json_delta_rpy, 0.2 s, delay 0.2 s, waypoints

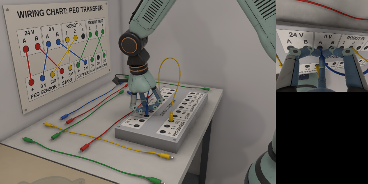R 393 -151 63, -10 -20 -97, -46 -86 23, 8, tips 0 -12 131, 10 5 131, -12 7 132. Base. Camera 139 612 436, 33 -87 -36, -94 -35 -1

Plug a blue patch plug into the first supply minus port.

{"arm": {"position": {"x": -0.1, "y": 1.3, "z": -5.5}, "grip": 0.00, "thumb": {"thumb_x": 0.0, "thumb_y": 10.3, "thumb_z": -7.3}, "index": {"index_x": -13.1, "index_y": -7.0, "index_z": -10.2}, "middle": {"middle_x": 14.2, "middle_y": -8.1, "middle_z": -11.2}}}
